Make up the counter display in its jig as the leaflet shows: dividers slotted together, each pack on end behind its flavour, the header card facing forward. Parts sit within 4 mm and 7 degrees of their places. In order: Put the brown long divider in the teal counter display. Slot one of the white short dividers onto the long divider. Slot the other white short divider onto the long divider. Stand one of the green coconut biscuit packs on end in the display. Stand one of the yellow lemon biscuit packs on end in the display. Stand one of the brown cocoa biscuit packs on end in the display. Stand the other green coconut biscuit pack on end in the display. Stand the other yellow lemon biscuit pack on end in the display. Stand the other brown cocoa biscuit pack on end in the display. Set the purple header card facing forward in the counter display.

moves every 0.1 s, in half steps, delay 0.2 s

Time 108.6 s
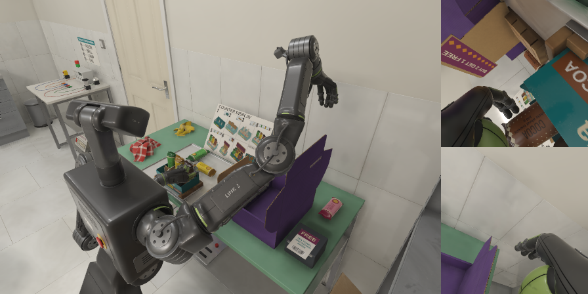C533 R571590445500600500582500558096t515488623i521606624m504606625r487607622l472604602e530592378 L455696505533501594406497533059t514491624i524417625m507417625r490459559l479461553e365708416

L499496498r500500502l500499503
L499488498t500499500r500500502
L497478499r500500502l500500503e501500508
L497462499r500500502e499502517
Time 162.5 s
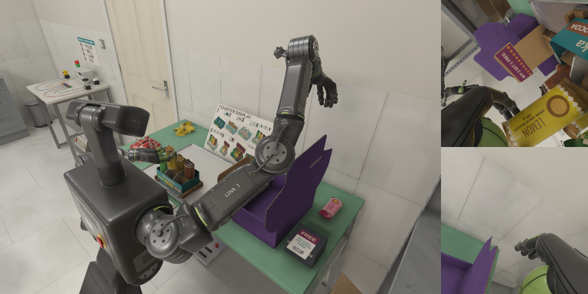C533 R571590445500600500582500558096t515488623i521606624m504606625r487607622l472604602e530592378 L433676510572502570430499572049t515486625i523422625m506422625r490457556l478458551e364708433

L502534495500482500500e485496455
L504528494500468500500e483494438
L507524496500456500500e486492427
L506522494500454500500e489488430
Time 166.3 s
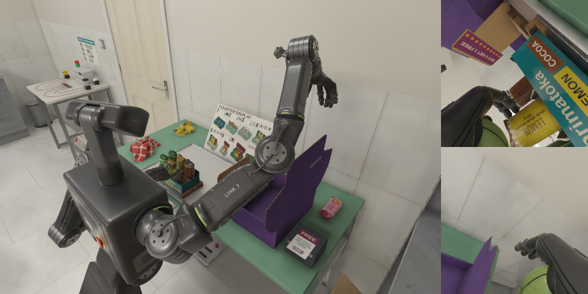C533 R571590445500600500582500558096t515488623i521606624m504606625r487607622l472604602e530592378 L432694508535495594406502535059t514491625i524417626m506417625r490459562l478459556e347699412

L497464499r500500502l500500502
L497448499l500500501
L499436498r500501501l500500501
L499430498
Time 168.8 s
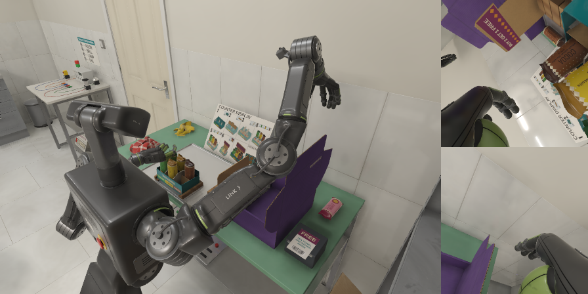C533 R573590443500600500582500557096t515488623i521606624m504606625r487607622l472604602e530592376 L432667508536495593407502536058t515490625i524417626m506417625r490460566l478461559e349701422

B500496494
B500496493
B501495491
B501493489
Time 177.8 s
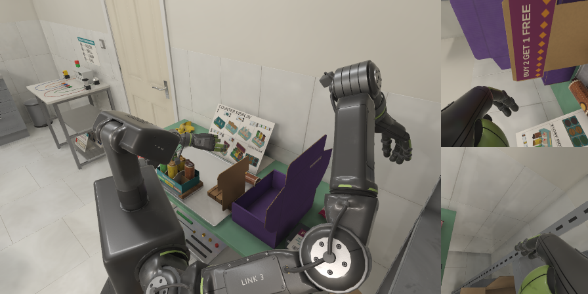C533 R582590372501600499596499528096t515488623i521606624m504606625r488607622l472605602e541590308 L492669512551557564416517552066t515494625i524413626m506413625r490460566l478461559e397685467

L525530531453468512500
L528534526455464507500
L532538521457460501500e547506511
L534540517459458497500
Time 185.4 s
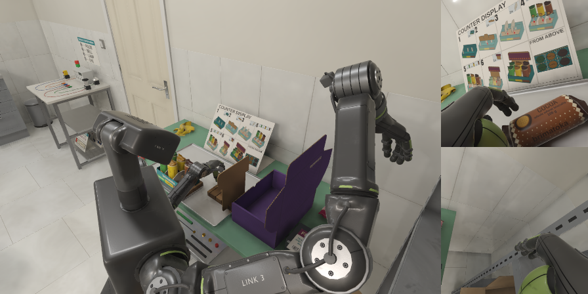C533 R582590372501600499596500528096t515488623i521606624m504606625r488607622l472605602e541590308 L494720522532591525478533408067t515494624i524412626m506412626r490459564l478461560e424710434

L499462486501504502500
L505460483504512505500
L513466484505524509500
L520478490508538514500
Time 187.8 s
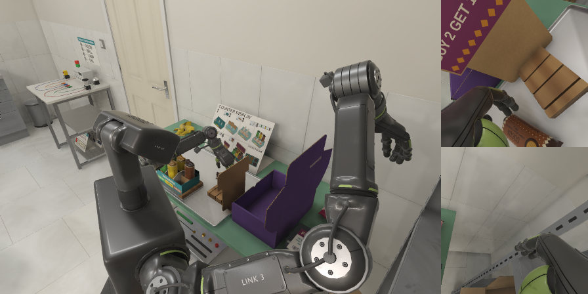C533 R582590372501600499596499528096t515488623i521606624m504606625r488607622l472605602e541590308 L500708515502596528438479576067t515494624i524412626m506412626r490460566l478461560e425668485

L528486493505558516500
L535486493507558515500
L543486494508558514500
L543492494507554512500
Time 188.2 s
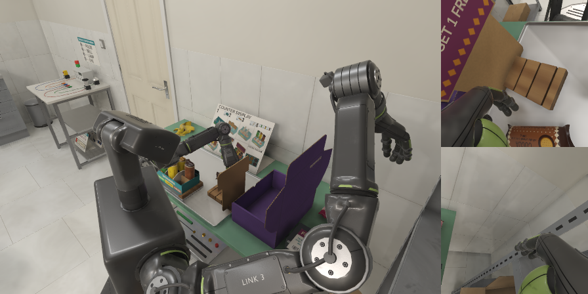C533 R582590372501600499596499528096t515488623i521606624m504606625r488607622l472605602e541590308 L505706514503595531480470593067t515494624i524412626m506412626r490460566l478461560e442663485

L539504495505544509500
L527512499504528505500
L513514500502514503500
L503512500
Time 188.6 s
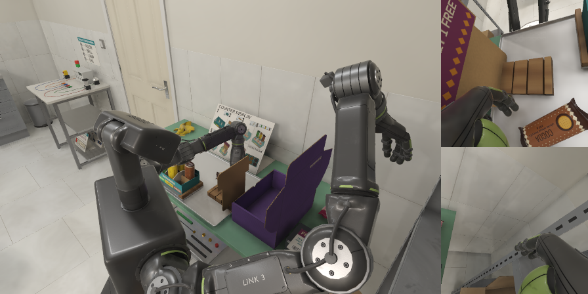C533 R583590372501600499596499528096t515488623i521606624m504606625r488607622l472605602e541590308 L514706513507594533518467593067t515494624i524412626m506412626r490460566l478461560e457658482

hold
hold
hold
L496506498
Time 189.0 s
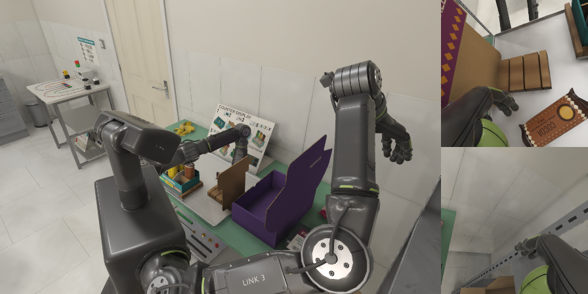C533 R582590372501600499596499528096t515488623i521606624m504606625r488607622l472605602e541590308 L515708514507594533521466592067t515494624i524412626m506412626r490460566l478461560e459658481

L494516499
L495532504498498501500
L496542508
L499542508
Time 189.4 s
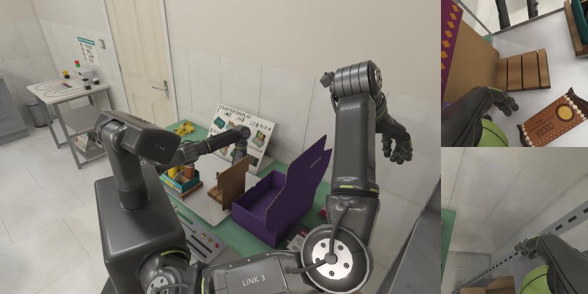C533 R582590372501600499596499528096t515488623i521606624m504606625r488607622l472605602e541590308 L515712515507594533521467592067t515494624i524412626m506412626r490460566l478461560e459659481

L500536510
L499524506
L500514503
hold
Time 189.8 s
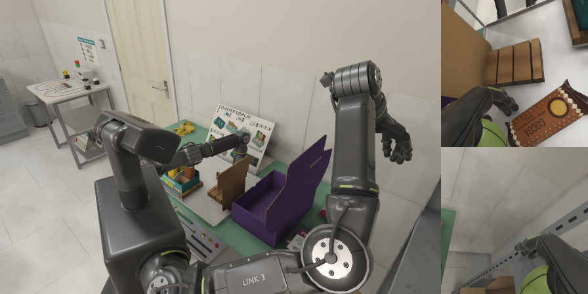C533 R583590372501600499596500528096t515488623i521606624m504606625r488607622l472605602e541590308 L515721517506594532521467592067t515494624i524412626m506412626r490460566l478461560e463659478

hold
hold
hold
hold
hold
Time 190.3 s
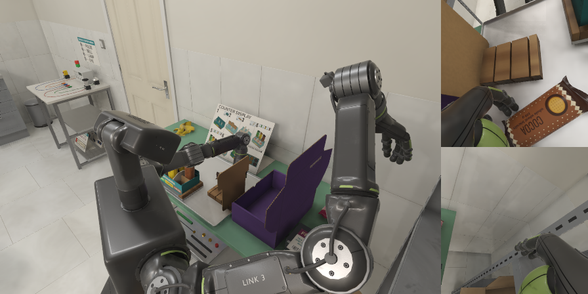C533 R582590372501600499596499528096t515488623i521606624m504606625r488607622l472605602e541590308 L515722517506594533521467592067t515494624i524412626m506412626r490460566l478461560e464659478

Lt500495500i500504500m500505500
hold
Li500505500m500505500
Lt500496500i500505500m500505500
Lt500496500i500505500m500505500
Lt500496500i500505500m500506500
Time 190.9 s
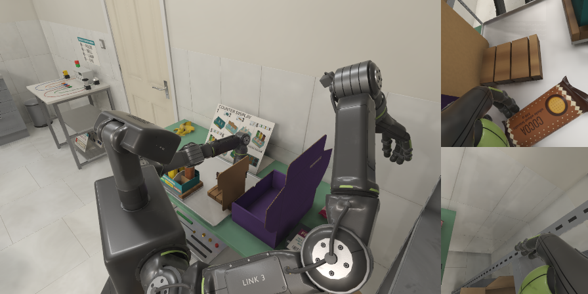C533 R582590372501600499596500528096t515488623i521606624m504606625r488607622l472605602e541590308 L515722517506594533521467592057t515489624i524418626m506418626r490460566l478461560e464659478

Lt500501500i500505500m500501500
Lt500490499i499504499m500505498l500500499
Lt501478497i499508499m500509497r500500497l501500497
Lt502469493i499512498m500513496
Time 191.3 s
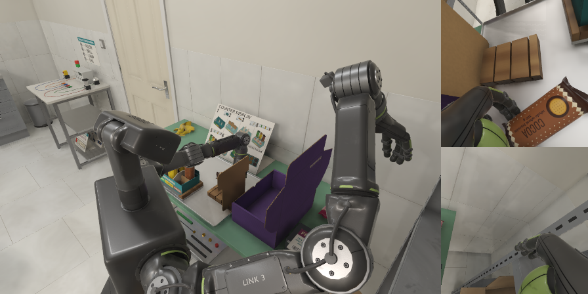C533 R582590372501600499596500528096t515488623i521606624m504606625r488607622l472605602e541590308 L515722517506594533521467592052t515489625i524422626m506422625r490460566l478461560e464659478

L498492497t502471494r500500497
L498482497t502470493i499515497m499515496r500500497l501500497
L496464495498498497500m499516496
L492444493496498495500r500500497
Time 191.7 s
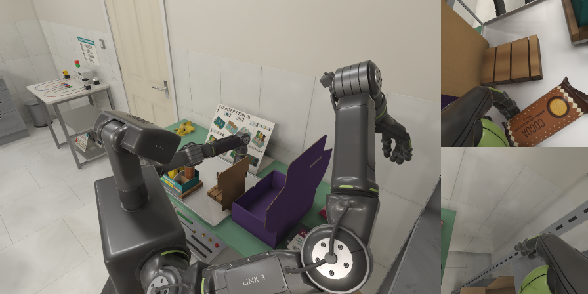C533 R583590372501600499596500528096t515488623i521606624m504606625r488607622l472605602e541590308 L515720517506594533521467592049t515486624i524422625m507422625r490460562l479461556e464659478

L480430488490494487500i498515498r500500497l500500498
L467420478482488474500
L451416473474484464500e388512535
L441416467471480457500t503470493r500499498l500499498e370510529
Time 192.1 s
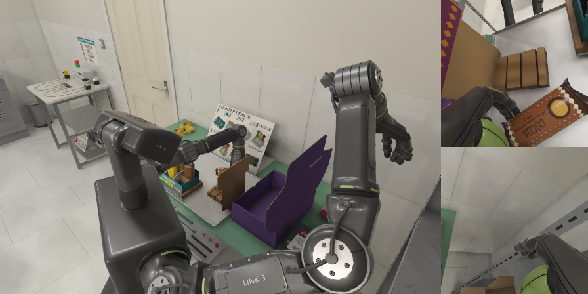C533 R583590372501600500596500528096t515488623i521606624m504606625r488607622l472605602e541590308 L512707515516595526513472595049t515486624i524422625m506422625r491461559l479461553e451660484

L439420464471478454500e366510517
L443428466473478455500e370506503
L450434468475476456500t502470493m500514497r499498499l500499499e381508492
L456442473481478459500e397516479
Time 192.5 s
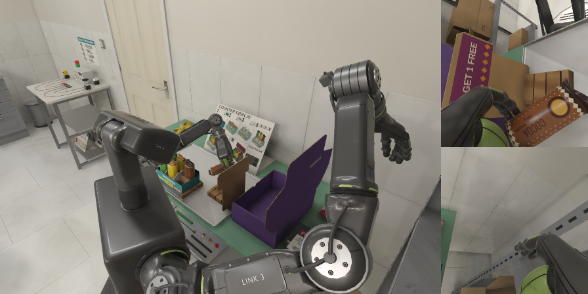C533 R582590372501600499596499528096t515488623i521606624m504606625r488607622l472605602e541590308 L502691508540591513494488599049t516486624i523422625m506423625r491460557l479460552e429662488

L459448477485478461500e411522471
L459452477486478463500e419532462
L454452477489476463500e432550449
L453450479489474460500e448570437
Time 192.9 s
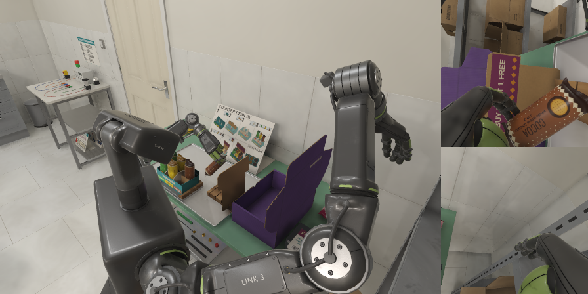C533 R582590372501600499596500528096t515488623i521606624m504606625r488607622l472605602e541590308 L493678502566574511475508596049t516486624i524422625m507422625r490458556l478459551e401666482

L448448480492470458500
L443448479495466455500
L437448478497464454500
L433450479500462454500
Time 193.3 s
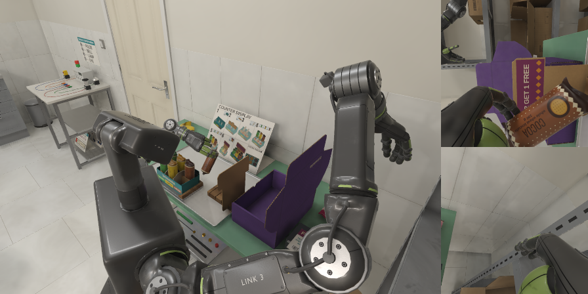C533 R582590372501600499596500528096t515488623i521606624m504606625r488607622l472605602e541591308 L483666498582551524459524588049t516486624i524422625m507422625r490458556l478459551e391684465

L427456481507460457500
L422464482512460460500
L415478483518464471500e510546390
L409492485526468482500e507530403
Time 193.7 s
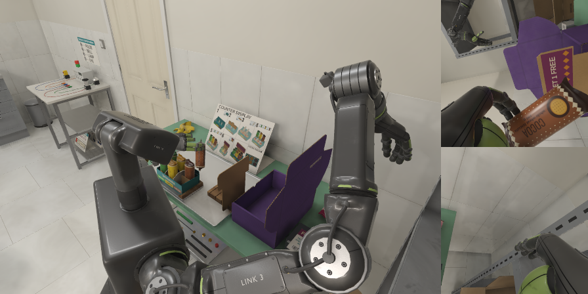C533 R582590372501600499596500528096t515488623i521606624m504606625r488607622l472605602e541591309 L466656496583522551445537574049t516486624i524422625m507422625r490458556l478459551e391700440

L412514485535478496500
L420536482541488511500
L438550485540496519500
L459558489535502521500
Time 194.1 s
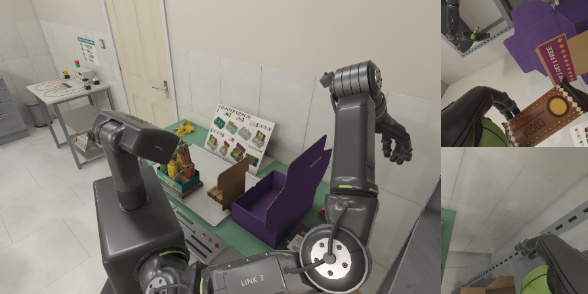C533 R582590372501600499596500528096t515488623i521606624m504606625r488607622l472605602e541590308 L447658493573503568433522571049t516486624i524422625m507422625r490458556l478459551e392705422

L479550496524504517500t500470493i499515497r500499499l500499500
L494534502510502510500
L502516503504502505500
hold
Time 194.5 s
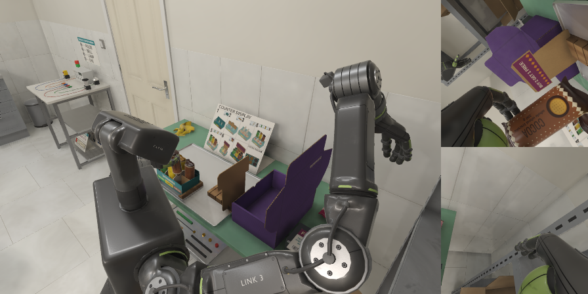C533 R582590372501600499596499528096t515488623i521606624m504606625r488607622l472605602e541590308 L441668492574499568432501574049t515486624i524422625m507422625r490457556l478458551e392705417

hold
hold
Le491496495
Le467484488
